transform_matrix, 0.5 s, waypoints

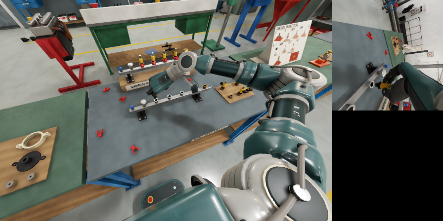R 521 -133 153, 52 15 -84, -28 96 0, 12, tips 14 31 124, 23 55 125, 5 59 125, -10 42 56, -22 41 51. Base. Camera 122 -32 552, 55 -22 -80, -37 -93 0
matrix: -0.806 -0.285 0.519 0.521 -0.240 0.959 0.154 -0.133 -0.541 0.000 -0.841 0.153; gripper: 0.012; thumb: 0.014 0.031 0.124; index: 0.023 0.055 0.125; middle: 0.005 0.059 0.125; ring: -0.010 0.042 0.056; little: -0.022 0.041 0.051
base: 0.000 0.000 0.000

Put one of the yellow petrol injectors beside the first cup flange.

matrix: -0.807 -0.283 0.519 0.521 -0.238 0.959 0.153 -0.133 -0.541 0.000 -0.841 0.151; gripper: 0.000; thumb: 0.018 0.057 0.113; index: 0.020 0.042 0.119; middle: 0.005 0.047 0.119; ring: -0.010 0.041 0.057; little: -0.021 0.041 0.052
